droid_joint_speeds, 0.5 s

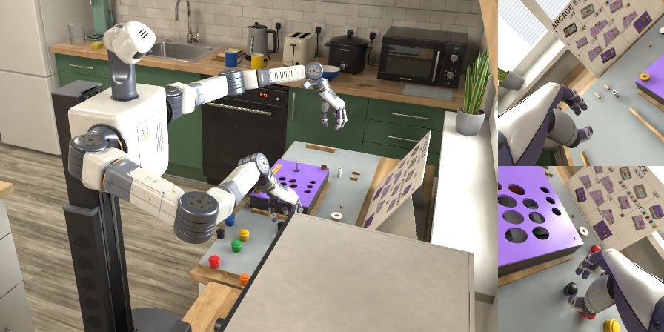R joints 78 15 -90 100 46 -69 62, 523 91 65, 0 0 -100, 86 51 0, 39, tips 15 20 125, 24 74 125, 6 74 125, -9 41 66, -21 39 60. L joints 84 73 -72 57 102 -68 -34, 580 615 188, 0 0 -100, -97 26 0, 30, tips 16 -24 124, 24 -69 125, 6 -69 125, -10 -40 66, -22 -39 59. Torso joints 701. Camera 795 -1181 897, -26 85 -45, 95 30 2

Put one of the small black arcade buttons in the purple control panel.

[-0.03, 0.02, -0.06, 0.00, -0.05, 0.06, 0.03, 0.59, 0.000, 0.000, 0.000, 0.000, 0.000, 0.000, 0.000, 0.000, 0.000, 0.000, 0.000, 0.000, 0.000, 0.000, 0.000, 0.00, 0.00, 0.00, 0.00, 0.00, 0.00, 0.00, 0.69, 0.000, 0.000, 0.000, 0.000, 0.000, 0.000, 0.000, 0.000, 0.000, 0.000, 0.000, 0.000, 0.000, 0.000, 0.000, -0.001]
